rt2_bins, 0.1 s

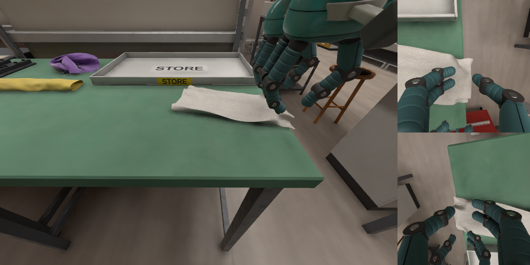R 394 -153 67, 13 -13 -98, 7 99 -13, 27, tips 0 -23 145, 12 21 147, -12 22 147. L 496 -173 49, 0 -13 -99, -10 -99 13, 28, tips 0 23 145, 12 -22 147, -12 -22 147. Base. Head 0 43. Camera 191 0 183, 73 0 -68, 0 -100 0

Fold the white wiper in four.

0 128 128 128 128 128 128 200 128 128 128 128 128 128 128 128 128 129 134 129 130 128 128 200 128 128 128 128 128 128 128 128 128 128 128 128 128 128
